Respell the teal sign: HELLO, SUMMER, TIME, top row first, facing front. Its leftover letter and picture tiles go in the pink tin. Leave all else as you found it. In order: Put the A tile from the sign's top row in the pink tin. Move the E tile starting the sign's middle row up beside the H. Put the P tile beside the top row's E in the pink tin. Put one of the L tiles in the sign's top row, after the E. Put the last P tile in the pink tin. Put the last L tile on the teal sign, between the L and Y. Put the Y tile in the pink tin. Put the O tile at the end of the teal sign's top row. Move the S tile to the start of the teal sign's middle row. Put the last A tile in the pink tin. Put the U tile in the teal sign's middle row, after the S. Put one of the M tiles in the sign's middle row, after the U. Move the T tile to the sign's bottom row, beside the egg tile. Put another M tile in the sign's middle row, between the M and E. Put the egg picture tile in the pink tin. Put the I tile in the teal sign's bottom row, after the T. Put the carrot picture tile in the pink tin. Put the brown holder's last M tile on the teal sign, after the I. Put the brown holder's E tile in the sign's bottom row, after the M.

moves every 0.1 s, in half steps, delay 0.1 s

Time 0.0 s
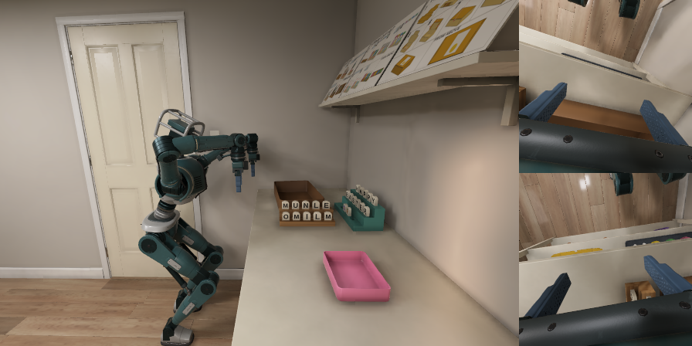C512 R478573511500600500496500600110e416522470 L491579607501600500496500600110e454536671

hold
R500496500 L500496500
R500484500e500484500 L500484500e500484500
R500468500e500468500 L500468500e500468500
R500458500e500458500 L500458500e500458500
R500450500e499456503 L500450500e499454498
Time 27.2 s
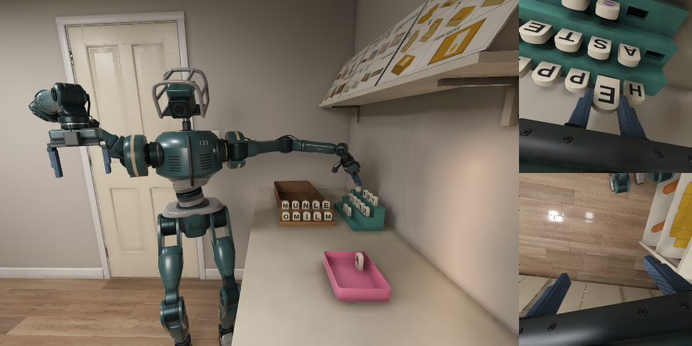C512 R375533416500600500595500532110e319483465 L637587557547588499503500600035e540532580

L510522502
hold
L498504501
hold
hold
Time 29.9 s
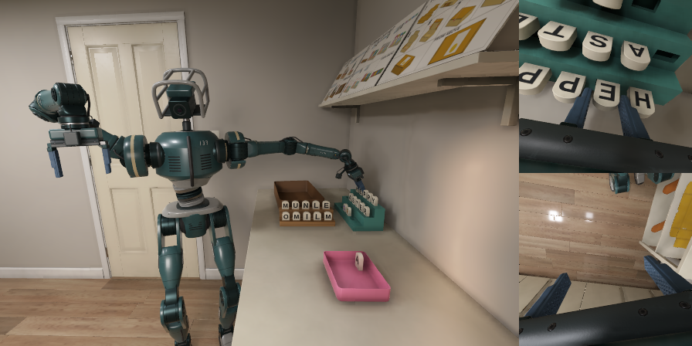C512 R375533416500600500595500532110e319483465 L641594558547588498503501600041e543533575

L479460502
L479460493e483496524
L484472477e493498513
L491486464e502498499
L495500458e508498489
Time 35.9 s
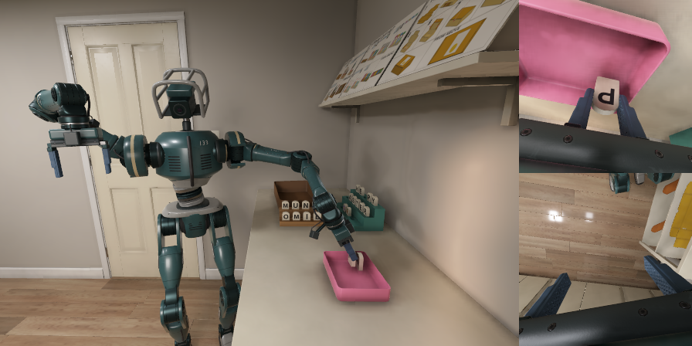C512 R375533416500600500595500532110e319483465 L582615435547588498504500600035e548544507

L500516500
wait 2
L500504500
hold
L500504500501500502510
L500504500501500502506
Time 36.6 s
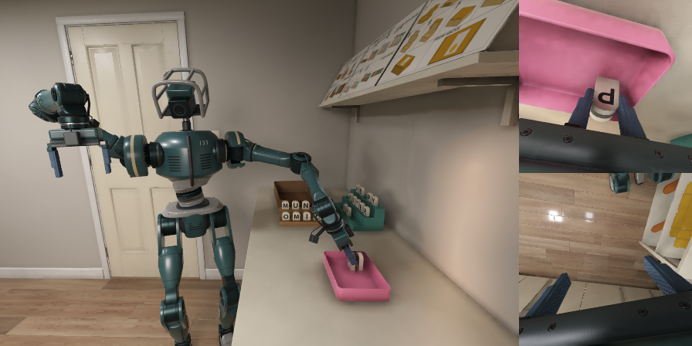C512 R375533416500600500595500532110e319483465 L582618435547588498504500600035e548545506

L500498500
L494486501
L488476499
L482466500
L479456506
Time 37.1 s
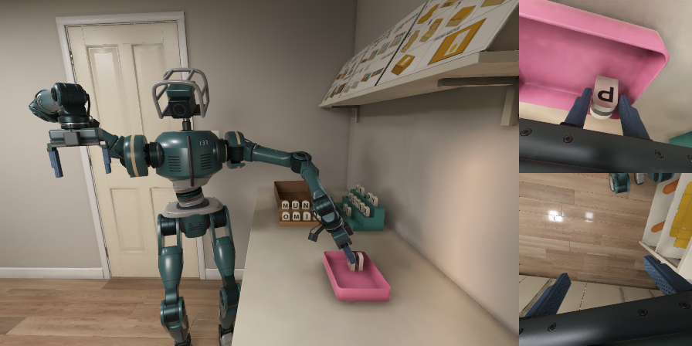C512 R375533416500600500595500532110e319483465 L580616435546589498505500600041e548544507

L476450528499490498500
L476452555500476500500
L481458583499464503500
L487464605499454503500
L491470621501444502500
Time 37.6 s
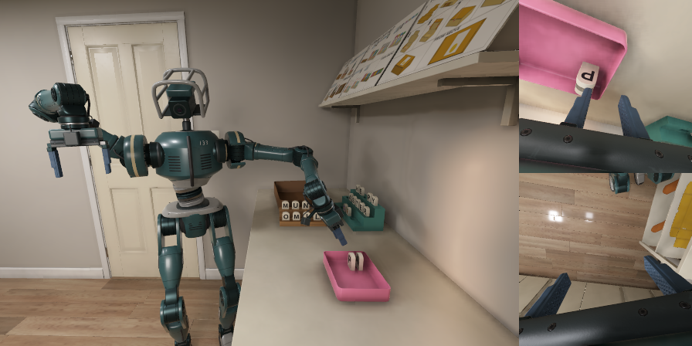C512 R375533416500600500595500532110e319483465 L574603446546589504488501599041e552539517

L493474629501438502500
L494480635499436503500
L496484636499434503500
L498486635501434502500
L498490635501434502500
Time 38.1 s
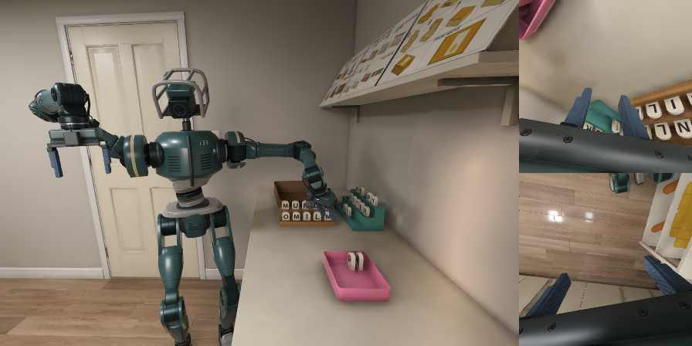C512 R375533416500600500595500532110e319483465 L573596482535590527437502577041e554535540

L498492635499436503500
L499492632499436503500
L498492622501440502500
L501494609501448502500e468490574
L501496587501460502500
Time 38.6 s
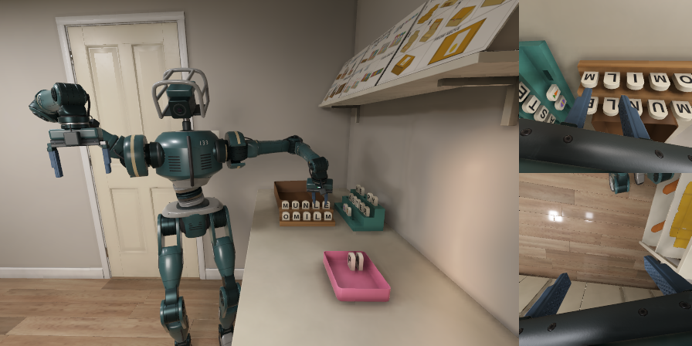C512 R375533416500600500595500532110e319483465 L572594518513590541404501527041e548530566

L501498564499472503500
L500498536501486502500
hold
hold
hold
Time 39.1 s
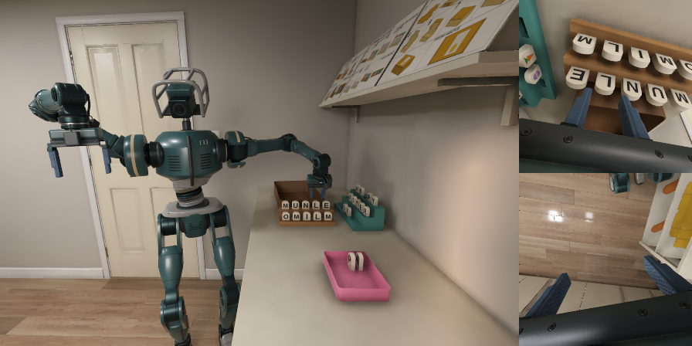C512 R375533416500600500595500532110e318482465 L572593532502591542400500505041e542529576

L503512505
L502526513
L501534515499500498500
L502536517
L502536517
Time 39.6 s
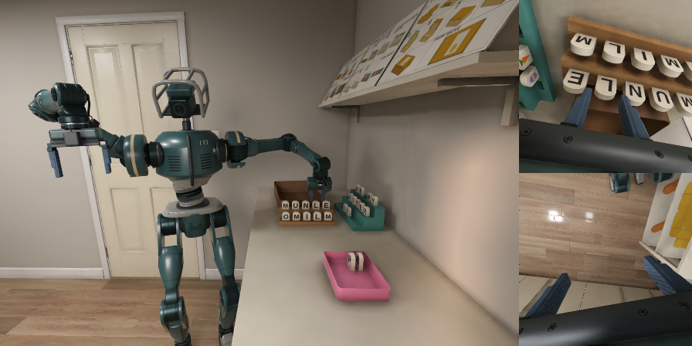C512 R375533416500600500595500532110e318482465 L573598534502591542400500505041e542529577

L502536517
L502526513
L501514506
L499506503
L498502501500502500484
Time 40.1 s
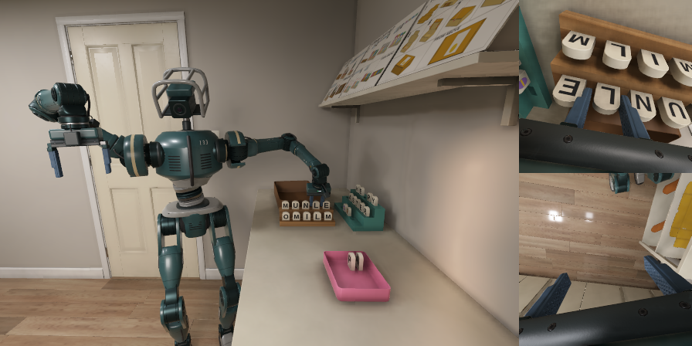C512 R375533416500600500595500532110e318482465 L573606538502591542400500505041e542528577

Le499508503
L500500500500500500500
hold
L500498500
L500490500
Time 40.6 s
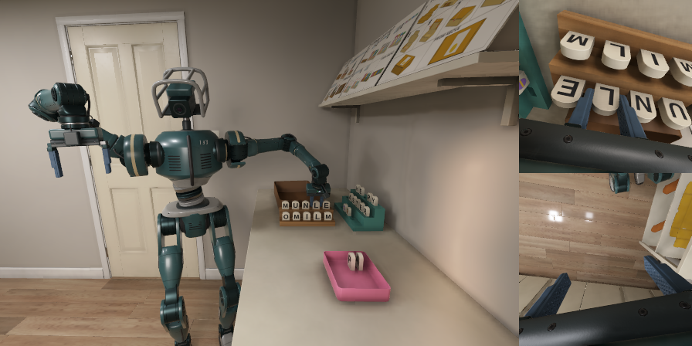C512 R375533416500600500595500532110e318482465 L573606538503591542400500506035e542529577

L500480500
L500466500
L501454502500502500500
L501446506500510500500
L503442514500522500500
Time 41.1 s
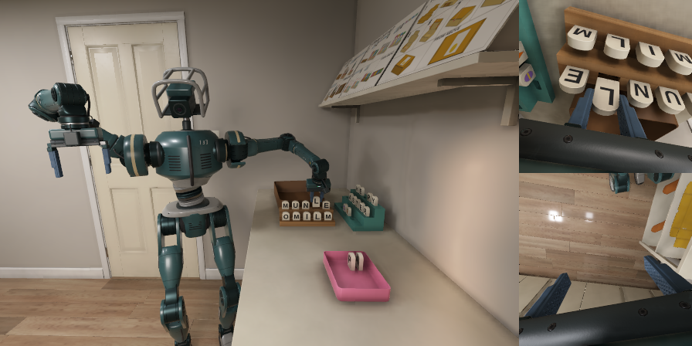C512 R375533416500600500595500532110e318482465 L573599538503591542400500507035e540528579

L516446519501534502500
L534452519501546502500e480498523
L557462516500554500500
L577472515500560500500
L594482514502562499500
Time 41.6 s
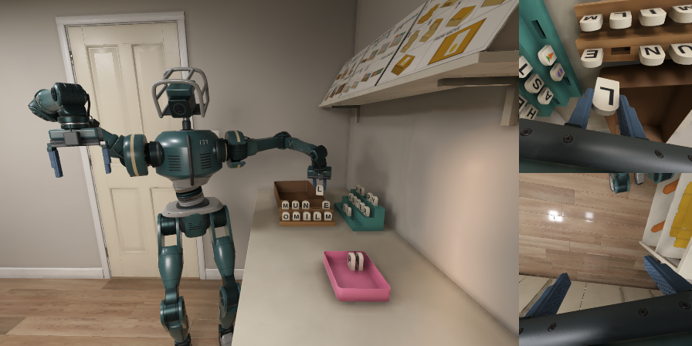C512 R375533416500600500595500532110e318482465 L581585542517591538409500542035e535526586

L603488509499564498500e500500500
L611496507499564498500e509510491
L617500506499564498500e516510483
L615506503499564498500e521508476
L611510503501562497500e527512469
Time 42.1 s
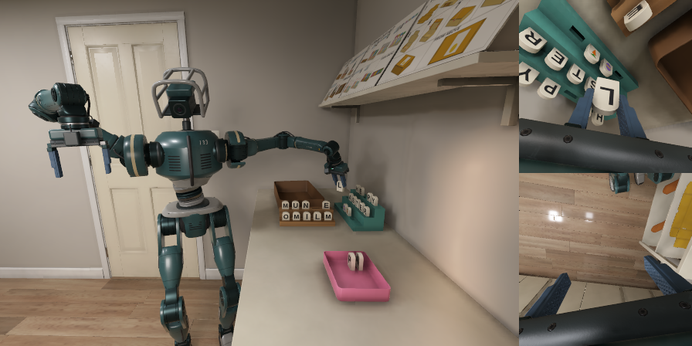C512 R375533416500600500595500532110e318482465 L610582545535591521449500586035e536527584

L603514500501558497500
L593518498499552498500
L575520498499540498500
L557522498499528498500
L530524498500514500500
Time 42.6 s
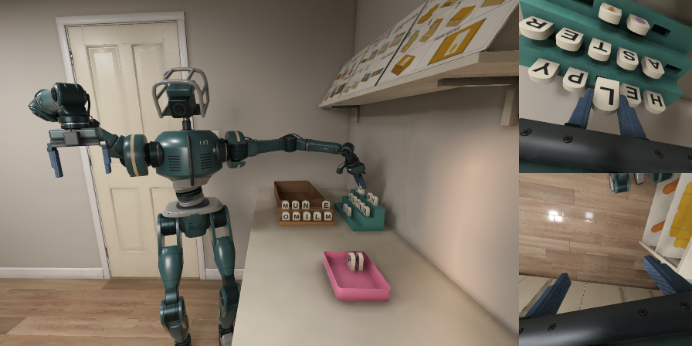C512 R375533416500600500595500532110e318482465 L636587545542591501497500600035e544530573

L510522497500504500500
L500514500
hold
hold
hold
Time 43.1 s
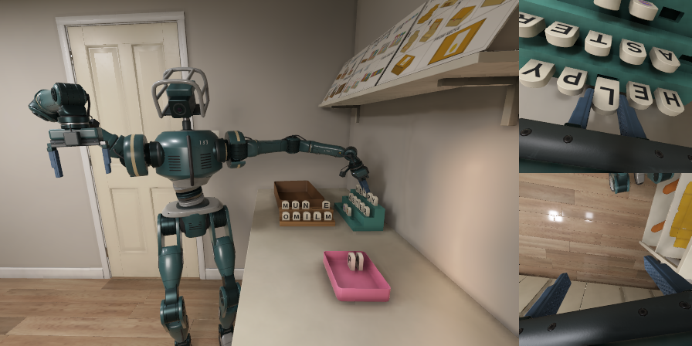C512 R375533416500600500595500532110e318482465 L640591545542591498504500600035e547531569

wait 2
L502502499
L504506498
L502510499
L500510500
L500510500
L500510500
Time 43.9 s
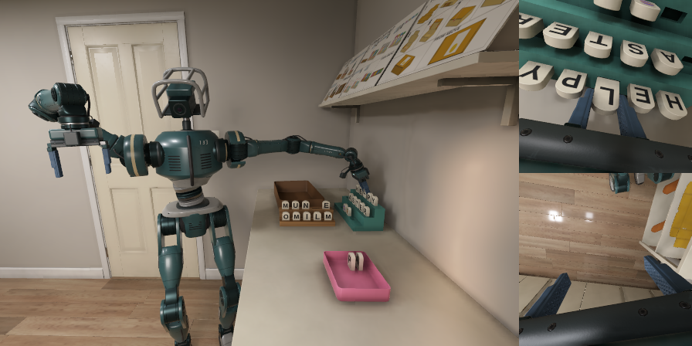C512 R375533416500600500595500532110e318482465 L640593545542591498504500600035e547531568

L500512500
L500512500
L500510500
hold
hold
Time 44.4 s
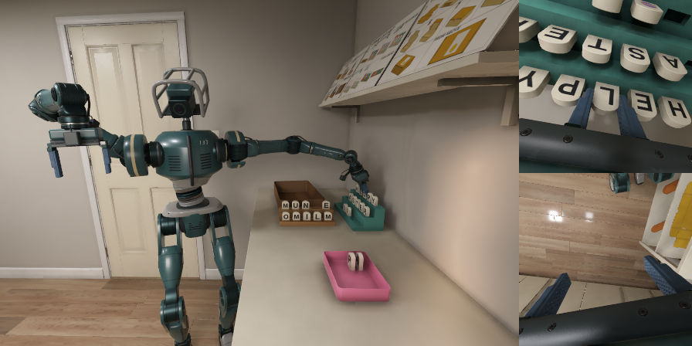C512 R375533416500600500595500532110e318482465 L640596545542591498504500600035e547531567

L500500500500500500510
L500500500500500500506
hold
hold
hold
L496494500
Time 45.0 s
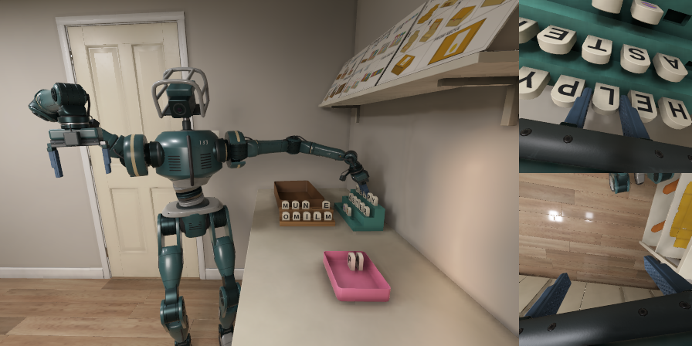C512 R375533416500600500595500532110e318482465 L640596545542591498504500600041e547531567

L491484500
L487470502
L482458500
L481460485499500498500e487500524
L485470461500500496500
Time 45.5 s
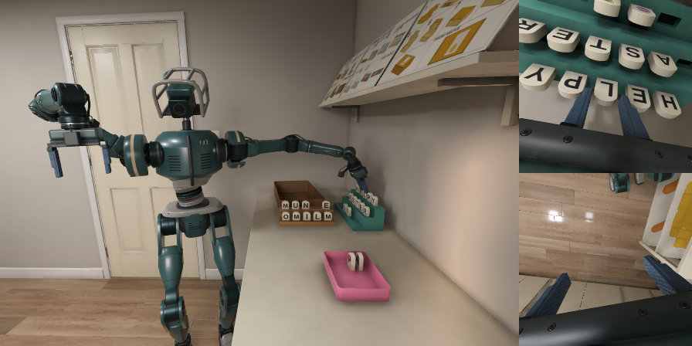C512 R375533416500600500595500532110e318482465 L638590545542591498504500600041e545530572

L490486445499500494500
L496502442499500494500
L500508455500500496500
hold
hold
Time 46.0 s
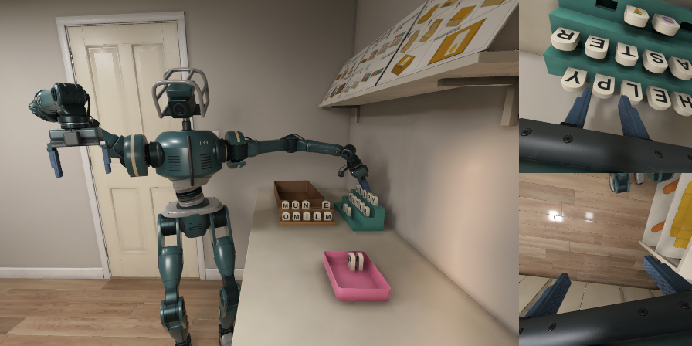C512 R375533416500600500595500532110e318482465 L635586532546589498503501600041e545530571

hold
L500500500
L502502499
L509516500
L516530501502500499500
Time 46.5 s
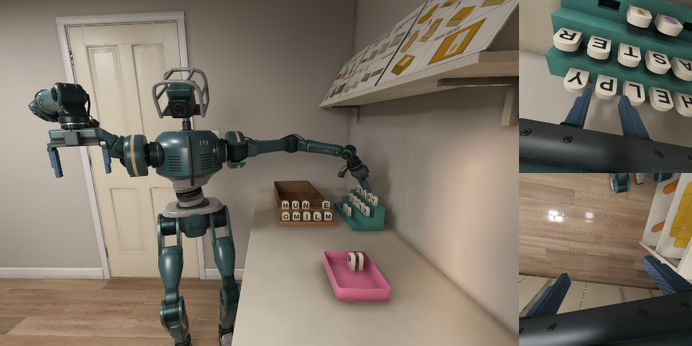C512 R375533416500600500595500532110e318482465 L635587532547588498503501600041e546530571

L518534500
L516532501
L513522500
L509512500
L503506501
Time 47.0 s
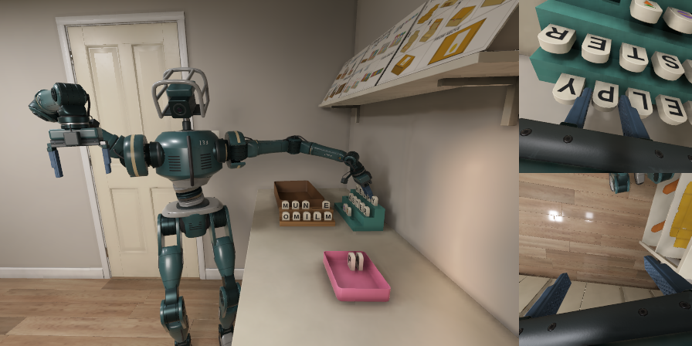C512 R375533416500600500595500532110e318482465 L640595532547588498503500600041e548531565

L500504500500500500484
hold
L500500500
hold
L500498500
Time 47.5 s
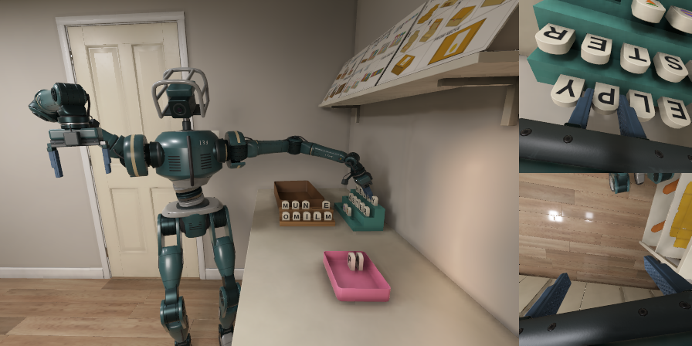C512 R375533416500600500595500532110e318482465 L640596532547588498503500600035e548531564

L500488500
L500478500
L500466500
L496458500
L473462500
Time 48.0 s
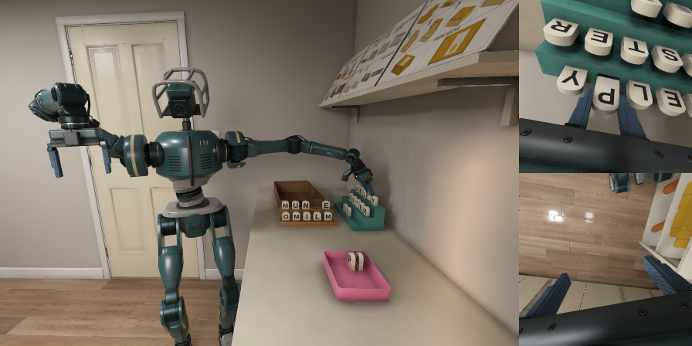C512 R375533416500600500595500532110e318482465 L640590532547588498503500600035e548531565

L453472495e478494545
L437482478e477498543
L430492454e483500529
L426502427
L427508407
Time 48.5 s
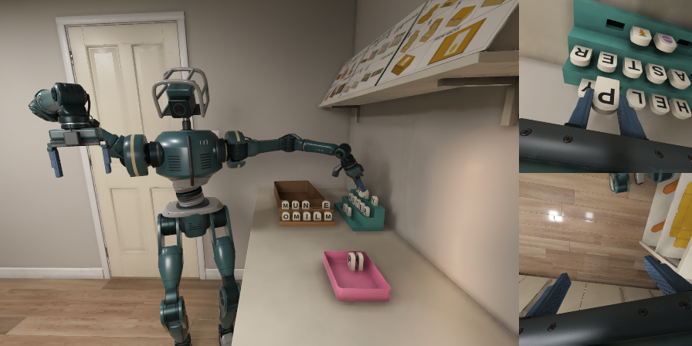C512 R375533416500600500595500532110e318482465 L625584525547588499503500600035e543530575

L430512396
L434514390
L439516387498502501500
L441518386
L443520385
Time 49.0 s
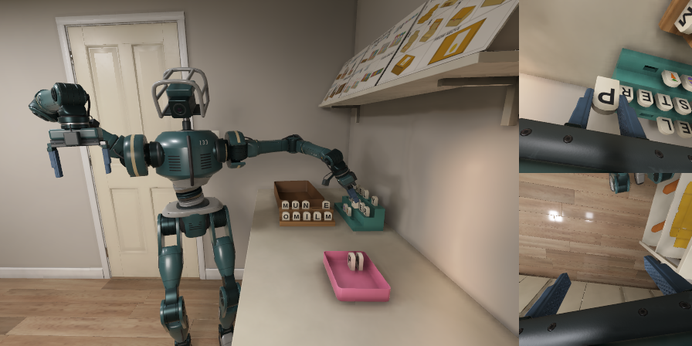C512 R375533416500600500595500532110e318482465 L606587496547588498504500600035e548530566

L446520384
L450520382501502502500
L450522382
L450522382e509514393
L451522384e500510388
